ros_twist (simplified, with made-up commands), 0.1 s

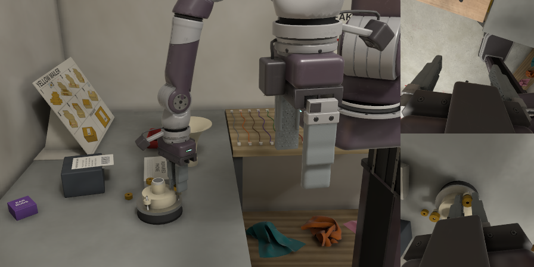R 405 -57 899, 1 0 -100, -56 83 0, 20. L 277 461 1195, -1 0 -100, 0 -100 0, 94. Base. Camera 429 900 1399, -8 -93 -36, -99 10 -3

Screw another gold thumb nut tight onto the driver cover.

right_twist: {linear: {x: 0.000, y: 0.000, z: 0.000}, angular: {x: 0.00, y: 0.00, z: 1.81}}
right_gripper: {position: 0.035}
left_twist: {linear: {x: 0.000, y: 0.000, z: 0.000}, angular: {x: 0.00, y: 0.00, z: 0.00}}
left_gripper: {position: 0.094}
cmd_vel: {linear: {x: 0.000, y: 0.000}, angular: {z: 0.00}}
